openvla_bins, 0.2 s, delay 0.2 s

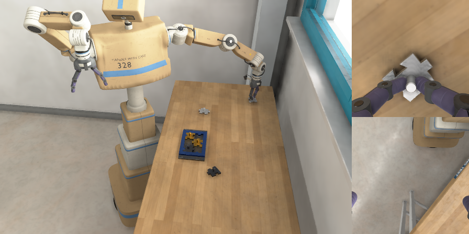R -393 -141 1401, 1 79 62, 93 -24 29, 126, tips 0 -74 146, 0 74 147. L 510 -130 2031, 1 79 62, 64 -48 60, 6, tips 0 13 145, 0 -10 146. Base. Camera 1186, -1 -79 -62

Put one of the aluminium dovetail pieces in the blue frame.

128 128 128 128 128 128 255 128 128 128 128 128 128 121 117 109 128 129 128 0 128 128 128 128 128 128 128 128 128
